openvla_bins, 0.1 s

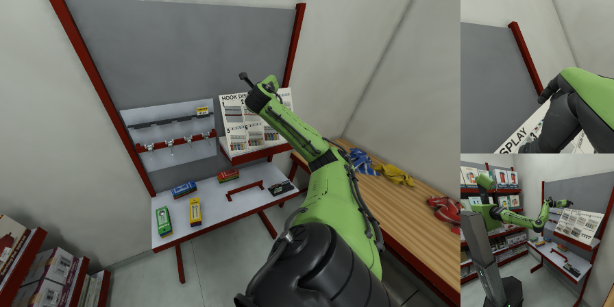R 121 -282 652, -23 -24 94, 84 -54 7, 48, tips 15 4 124, 15 90 125, 6 44 74, -10 40 66. Base. Head -44 38. Camera 832, 0 -79 -62

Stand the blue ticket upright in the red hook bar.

130 128 126 128 128 128 129 128 128 128 128 128 128 128 128 128 128 128 128 137 128 121 128 128
